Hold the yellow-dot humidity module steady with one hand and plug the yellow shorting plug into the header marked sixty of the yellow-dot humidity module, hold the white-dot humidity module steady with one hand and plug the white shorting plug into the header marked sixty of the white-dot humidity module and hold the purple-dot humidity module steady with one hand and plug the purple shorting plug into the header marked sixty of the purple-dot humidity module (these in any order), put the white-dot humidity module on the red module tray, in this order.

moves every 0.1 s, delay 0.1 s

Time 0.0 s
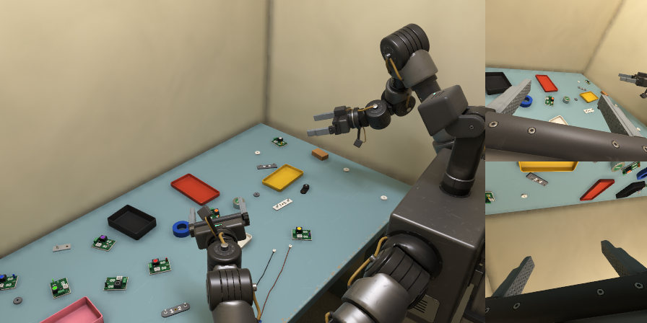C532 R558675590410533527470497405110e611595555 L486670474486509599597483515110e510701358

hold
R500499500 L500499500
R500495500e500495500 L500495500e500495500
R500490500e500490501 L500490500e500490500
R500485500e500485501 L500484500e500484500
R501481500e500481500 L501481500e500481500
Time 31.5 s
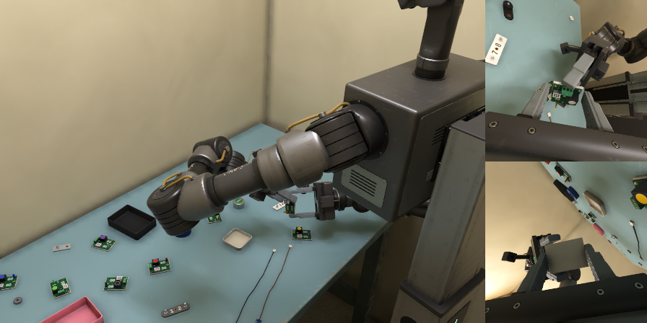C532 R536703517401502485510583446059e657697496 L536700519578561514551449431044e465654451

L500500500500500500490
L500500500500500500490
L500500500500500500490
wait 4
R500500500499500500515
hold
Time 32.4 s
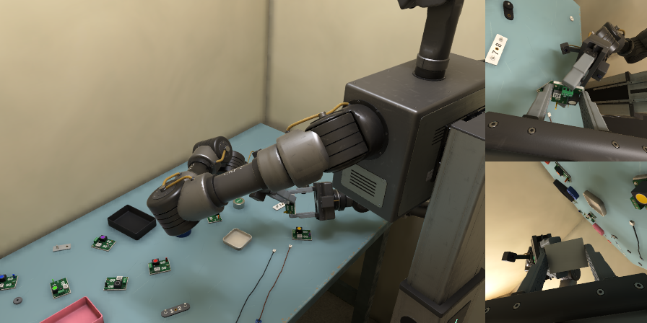C532 R536703517401502485510583446061e657697496 L536700519578561514551449431044e465654451

hold
hold
R502500500
R505500501
R511500502
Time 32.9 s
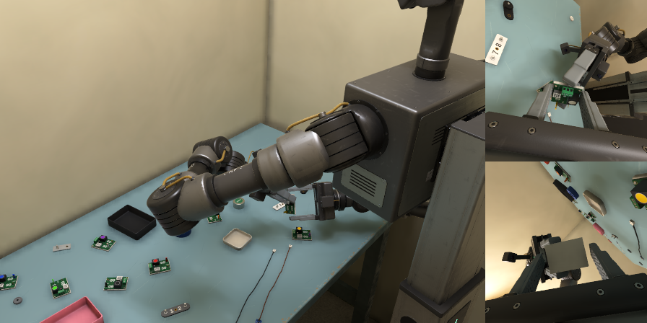C532 R536703517401502485510583445074e658697496 L536700519578561514551449431044e465654451

R517500502501500500500
R521500503502500500500 L500500500499499500500
R521500503503500499500 L500501501497498500500
R516501503503500499500e520499508 L500502502497498500500
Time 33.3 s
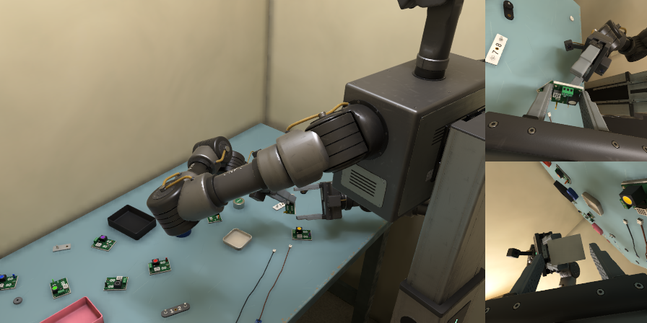C532 R543703519401503485510584447074e665696496 L536700519578561514552449432044e465654451

R507500502e521503521
R501500501501500500500e521505532
Re520505536
Re517504538
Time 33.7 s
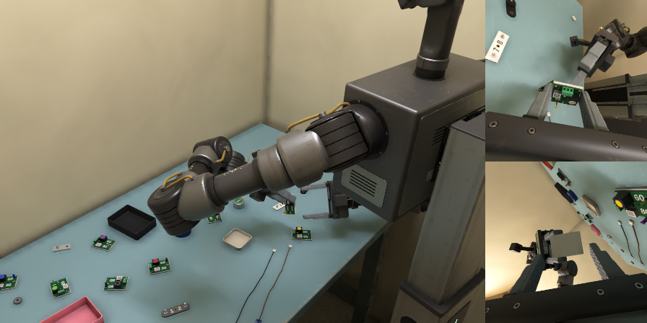C532 R546703519401504485511585449074e673698508 L536701520578561514553447434044e465654451

Re514503538
R501500500501500500460e511502537 L500500500499499500500
R503501502506500497460e509500526 L500502503494496501500
R506503504512500495460 L500504506489493501500
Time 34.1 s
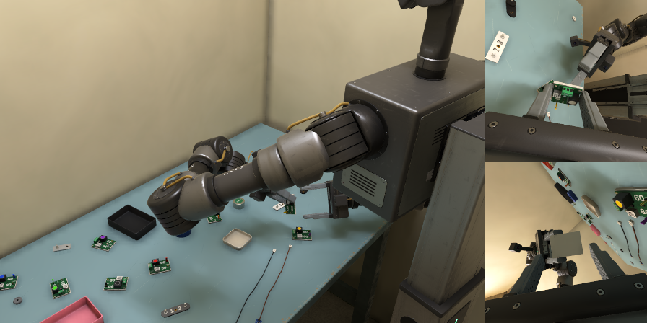C532 R546703519401505485511586450065e678699522 L536701520578561514554446435044e465654452

R506504505516500493460 L500506508486491501500
R504505506518500493470 L500507508485490502500
R503505506518499492500 L500507508484489502500
R503506506518498492500 L500507509484489503500
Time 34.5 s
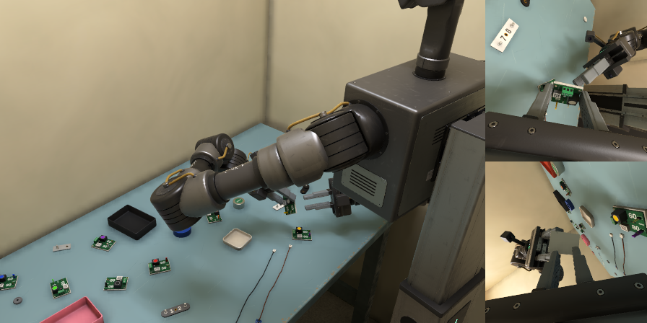C532 R548705522402517488520594471013e679698524 L536703523575565511562436455044e466655458

R503505506518497492500 L500507509484489503500e499493518
R503505506518497492500 L500507509484488503500e498490518
R503505506517497492500 L499507509484488502500
R503505505517496492500 L500507509485488503500e502496517
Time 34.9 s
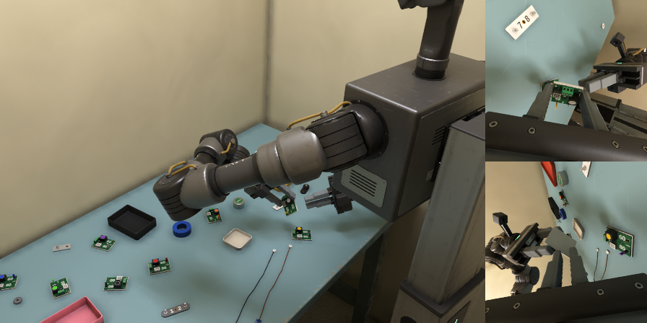C532 R550707524405531490531595497013e678699526 L536706526571570507569430482044e466653465

R503505506517496492500 L500507509485488503500e500492517
R504505506517495491500 L500507509485488503500
R504504506517495491500 L500507509485487503500
R503505506517494491500 L500507509485487504500e502492517
